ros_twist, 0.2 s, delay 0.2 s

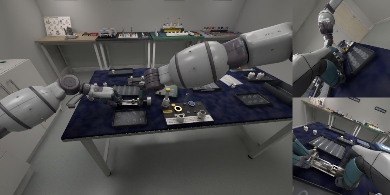R 787 22 35, 0 21 -98, 100 1 0, 26, tips 22 24 153, 23 84 154, 9 55 79. L 750 158 42, 26 -40 -88, 5 92 -40, 1, tips 22 -42 153, 24 -73 155, 8 -54 85. Base. Head -1 40. Camera 256 -2 504, 76 -2 -65, -2 -100 0

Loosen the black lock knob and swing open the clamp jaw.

right_twist: {linear: {x: 0.000, y: 0.000, z: 0.000}, angular: {x: 0.00, y: 0.00, z: 0.00}}
right_gripper: {position: 0.010}
right_thumb: {thumb_x: 0.000, thumb_y: 0.000, thumb_z: 0.000}
right_index: {index_x: 0.000, index_y: 0.000, index_z: 0.000}
right_middle: {middle_x: 0.000, middle_y: 0.000, middle_z: 0.000}
left_twist: {linear: {x: 0.001, y: -0.002, z: 0.000}, angular: {x: 0.71, y: 0.01, z: 0.01}}
left_gripper: {position: 0.000}
left_thumb: {thumb_x: 0.000, thumb_y: 0.000, thumb_z: 0.000}
left_index: {index_x: 0.000, index_y: 0.000, index_z: 0.000}
left_middle: {middle_x: 0.000, middle_y: 0.000, middle_z: -0.006}
cmd_vel: {linear: {x: 0.000, y: 0.000}, angular: {z: 0.00}}
head: {pan: 0.00, tilt: 0.00}
